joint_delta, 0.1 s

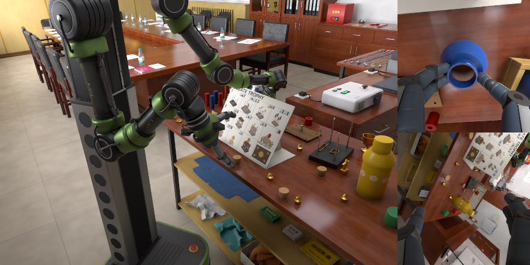R joints 5 -1 136 12 -112 -90, 459 -123 357, 25 76 -60, -28 65 70, 126, tips 0 -75 146, 12 74 147, -12 74 147. L joints 51 28 53 -40 -82 -85, 374 688 78, 0 1 -100, -76 65 0, 43, tips 0 29 144, 12 -30 147, -12 -31 146. Torso joints 723. Base. Camera 729 -830 776, -41 79 -46, 90 44 -5

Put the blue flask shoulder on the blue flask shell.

L519531545504423471485t500469488i500528491m500528491 B500500500
